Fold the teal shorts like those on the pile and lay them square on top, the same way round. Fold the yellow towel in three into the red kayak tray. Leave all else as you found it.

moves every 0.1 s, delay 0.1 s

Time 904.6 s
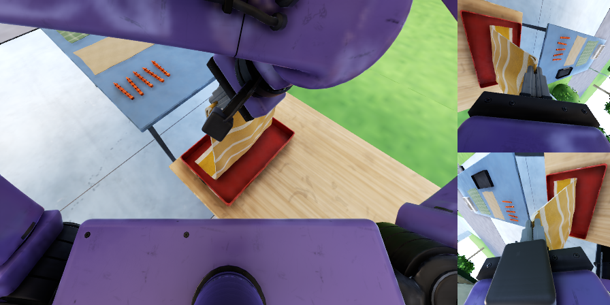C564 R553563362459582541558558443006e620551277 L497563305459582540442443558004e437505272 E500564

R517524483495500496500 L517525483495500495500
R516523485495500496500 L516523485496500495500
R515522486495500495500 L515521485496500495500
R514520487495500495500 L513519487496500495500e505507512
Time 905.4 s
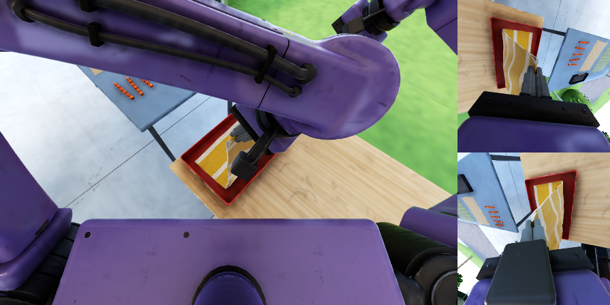C564 R563577353468589532563546438006e626555270 L507577296467589532437454562004e443508278 E500564

R505506495496500496500 L505506495496500495500
R502503497497500497500 L502504497497500496500
R501501498
L500501499
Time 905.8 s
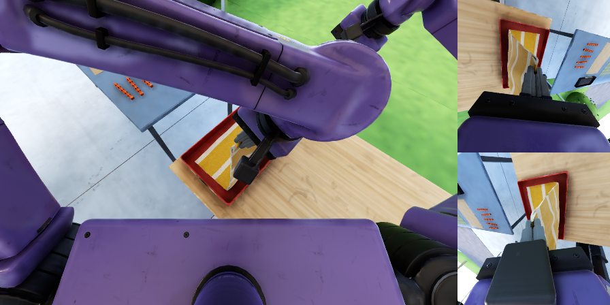C564 R565580351472592528565540436006e626554270 L509580294472592528435460564004e443509280 E500564

hold
hold
L500500500499500500500
hold
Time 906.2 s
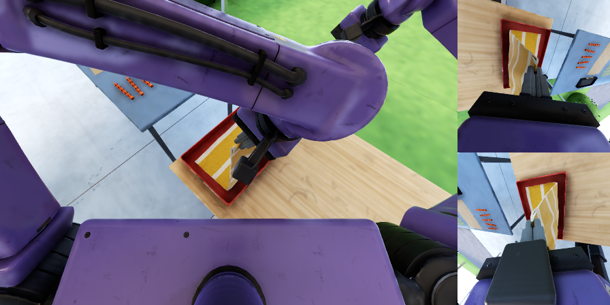C564 R565580351472592527566539435006e625554270 L509580294472592528434461565004e442510281 E500564

hold
hold
hold
hold
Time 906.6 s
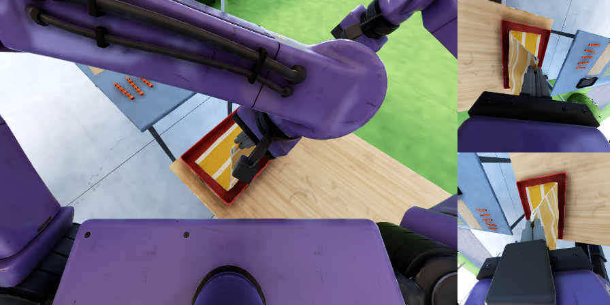C564 R565580351472592527566539435006e625554270 L509580294472592527435461565004e442510281 E500564

hold
hold
hold
hold
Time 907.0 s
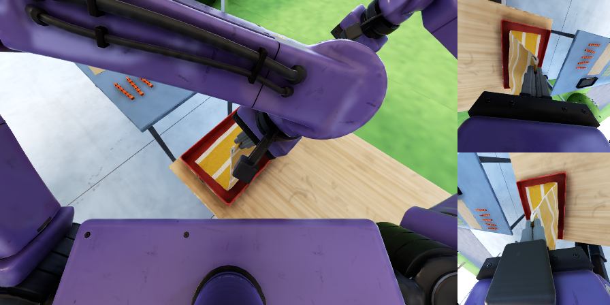C564 R565580351472592527566539435006e625554270 L509580294472592527435461565004e442510281 E500564

hold
R498501501 L499501501499500499500
R497503503499499499500 L497502502
R493505506 L494505505499499498500
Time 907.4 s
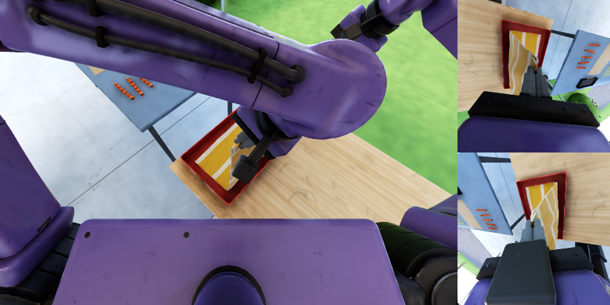C564 R565580351472592527566539435006e625554270 L509580294472592527434461565004e442510281 E500564

R491508509 L492507507
R488510511499500499500 L489510510498499498500
R486512512499500499500 L488511511
R486513513499500498500 L487513512
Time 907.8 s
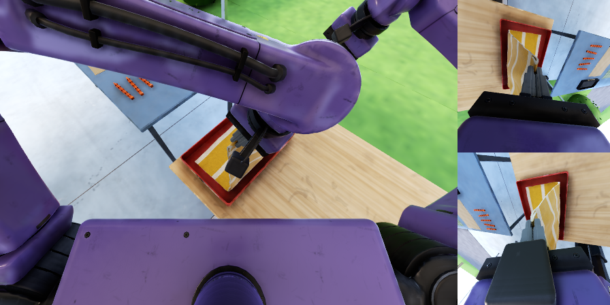C564 R562582354473593526566537435006e624554273 L506582296474593526433463565004e440511282 E500564

R485514514 L487514513498499499500e486511512
R485515514499499498500 L486515513498499498500e485513513
R484516514498499498500 L486517513e483514514
R483519515 L484519514498500497500
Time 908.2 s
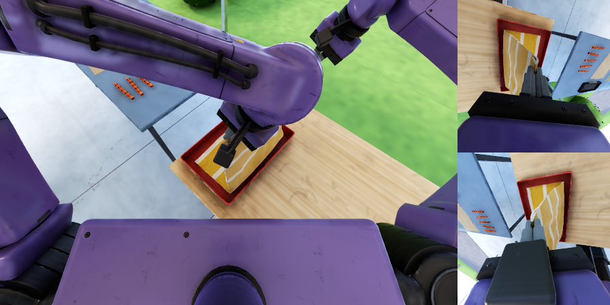C564 R558587358475594525567535435006e620553278 L502587301474594524432465565004e436514286 E500564

R482521517498500498500 L483522516498500497500
R481524518498500498500 L481524517497500497500
R480527518498500498500 L480526518
R479528519498500498500 L479527518498500498500e478521514
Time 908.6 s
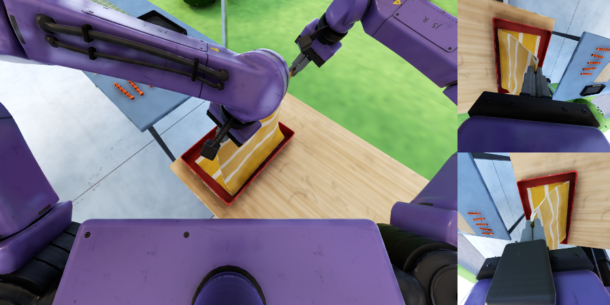C564 R552593364477595522568532435006e615554284 L497594306477595522431468566004e430518290 E500564

R479528519498500498500 L480528518498500497500e478522513
R480526518498500497500 L481527517498500497500e478523512
R481525516 L482525516498499497500e479521510
R483522514499500497500 L484522513498499497500e482520508
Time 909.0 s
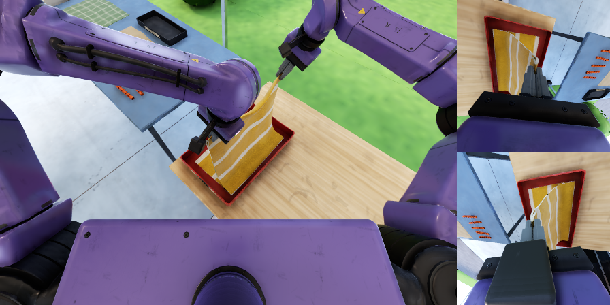C564 R546602369479596519569529434006e609555291 L491602311479596519431472566004e423525294 E500564

R486519512498499498500 L486519511498500498500
R490514509498499498500 L490515508497500498500
R493510506498500498500 L493510506498500498500
R496506503 L496506503498500498500
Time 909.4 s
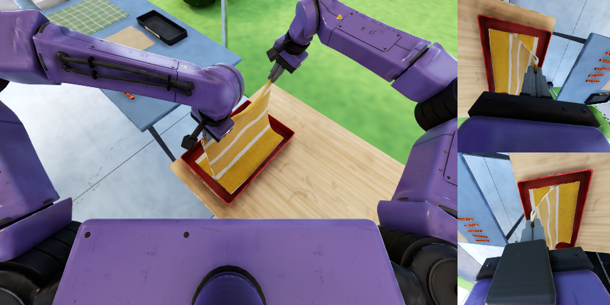C564 R542608373481597517570525434006e603557296 L487608315481597517430475567004e418531297 E500564

hold
L500501500
hold
hold
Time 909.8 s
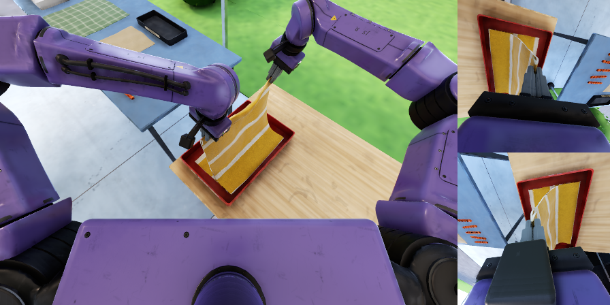C564 R541609374482597516570524433006e601557298 L486609316482597516430476567004e416532297 E500564

hold
hold
hold
hold
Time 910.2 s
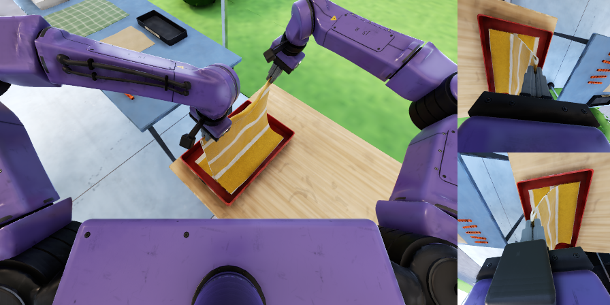C564 R541609374482597517570524433006e601557297 L486609316482597516430476567004e416532297 E500564

hold
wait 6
R499500501 L498500501
R497500503 L496500503
R493500506499499499500 L493500506499500499500
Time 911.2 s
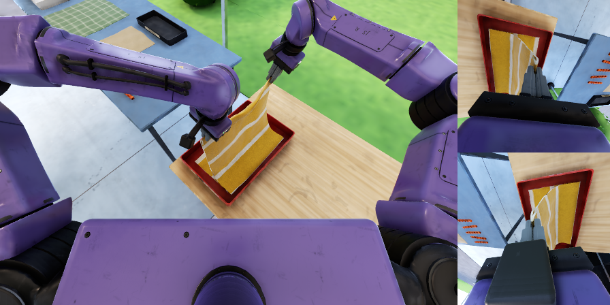C564 R541609374482597517570524433006e600557298 L486609316482597516430476567004e416532297 E500564

R490500509 L490500509
R486501512 L487500512
R485501514499500499500 L484500514499499499500
R484501514 L483500514e483510497
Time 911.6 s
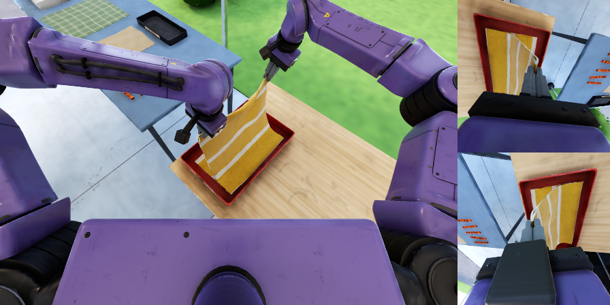C564 R537609378483597515571523433006e595557301 L483609319483597515429477567004e412534296 E500564

R484500514 L483500515e483510497
R484500513500500499500 L484501514500500499500
R485500512500500499500 L486500513
R488500510 L489500510500500499500
